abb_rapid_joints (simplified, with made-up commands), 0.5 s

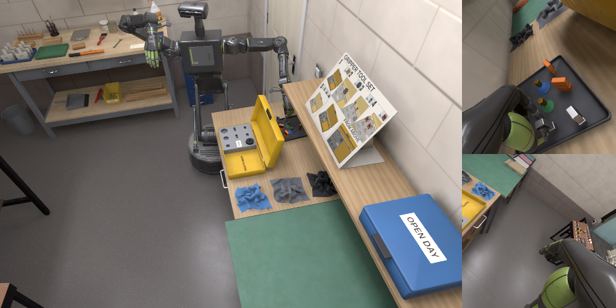R joints -17 134 60 103 -67 83 -131, 406 -212 505, 0 0 -100, 100 0 0, 96, tips 15 -12 123, 21 106 124, 4 106 125, -13 107 122, -28 104 102. L joints 83 92 -108 95 63 -33 39, 416 565 56, 0 0 -100, -94 -33 0, 2, tips 15 -34 124, 16 -58 125, 7 -44 67, -10 -40 58, -21 -40 53. Torso joints 423. Base. Camera 2005 266 1397, -68 -4 -73, 0 100 -6
T_ROB_R: MoveAbsJ [-17.3,133.9,60.2,102.7,-66.9,82.8,-131.2], v10, fine, tool0;
T_ROB_R: g_MoveTo 96.0;
T_ROB_R: Set_thumb [15.0,-12.0,123.1];
T_ROB_R: Set_index [21.1,105.6,124.2];
T_ROB_R: Set_middle [4.0,106.3,125.3];
T_ROB_R: Set_ring [-12.5,106.7,121.6];
T_ROB_R: Set_little [-28.1,104.4,102.2];
T_ROB_L: MoveAbsJ [83.4,92.5,-108.0,95.0,63.1,-32.8,39.2], v10, fine, tool0;
T_ROB_L: g_MoveTo 2.1;
T_ROB_L: Set_thumb [14.9,-33.8,123.7];
T_ROB_L: Set_index [16.0,-57.7,124.5];
T_ROB_L: Set_middle [6.6,-44.1,66.6];
T_ROB_L: Set_ring [-9.6,-40.0,58.3];
T_ROB_L: Set_little [-21.2,-39.9,52.8];
Set_torso [422.7];
Set_base [0.0,0.0,0.0];

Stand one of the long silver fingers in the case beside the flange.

T_ROB_R: MoveAbsJ [-17.2,133.8,60.2,102.8,-66.9,82.8,-131.3], v10, fine, tool0;
T_ROB_L: MoveAbsJ [86.1,96.0,-102.2,99.9,65.2,-41.5,37.1], v100, fine, tool0;
T_ROB_L: g_MoveTo 0.0;
T_ROB_L: Set_thumb [16.8,-45.9,119.9];
T_ROB_L: Set_index [17.9,-46.3,120.2];
T_ROB_L: Set_middle [6.6,-44.7,63.1];
T_ROB_L: Set_ring [-10.6,-41.8,56.5];
T_ROB_L: Set_little [-21.1,-40.8,51.5];
Set_base [0.1,-0.1,0.0];
